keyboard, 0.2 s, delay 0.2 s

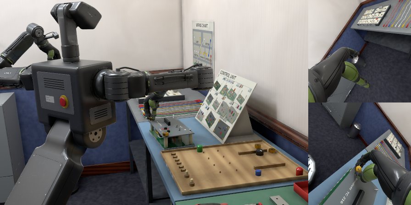R -37 493 1645, 0 100 -2, -52 2 85, 16, tips 14 31 124, 24 61 125, 6 64 125, -10 43 56, -22 42 51. L -536 258 1851, 0 100 -1, -31 -1 -95, 96, tips 15 12 123, 21 -106 124, 4 -106 125, -13 -107 122, -28 -104 102. Base. Camera 579, -1 25 97, 100 5 0

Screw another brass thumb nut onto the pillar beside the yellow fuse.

R> r1 e17 l1 x15
